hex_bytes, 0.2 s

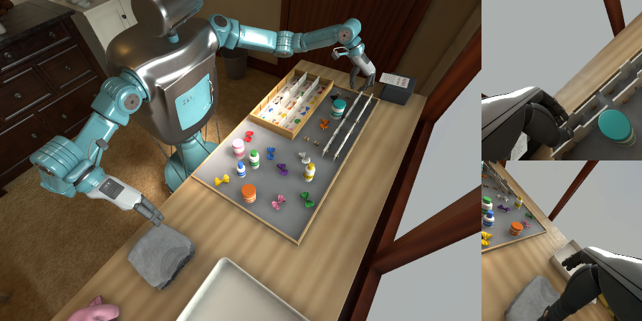R -298 551 252, 0 100 0, 90 0 -44, 96, tips 15 -12 123, 21 106 124, 4 106 125. L 441 633 811, -1 100 0, -81 -1 59, 16, tips 15 -32 124, 21 -62 125, 4 -62 125. Base. Camera 763, -5 81 59, 100 7 0

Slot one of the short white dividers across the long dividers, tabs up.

8008008008008008000008008008008008008008008008007AA7788357F480A804D65800800800800800800800800800800800800
